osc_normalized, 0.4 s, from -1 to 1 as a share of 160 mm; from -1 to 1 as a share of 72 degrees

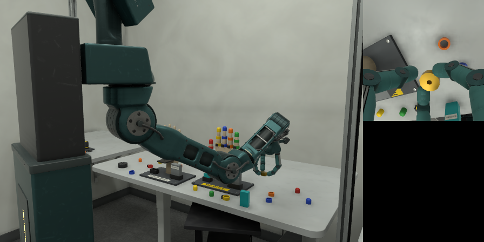R 680 44 102, 10 23 -97, -64 -73 -24, 25, tips 0 -17 149, 20 11 152, -20 11 152. Base. Camera -257 -669 459, 59 79 -14, 80 -60 0

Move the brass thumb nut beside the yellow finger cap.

[-0.526, 0.407, 0.097, -0.004, 0.011, 0.203, 0.86, 0.000, 0.000, 0.000, 0.000, 0.000, 0.000, 0.000, 0.000, 0.000, 0.000, 0.000, 0.000]
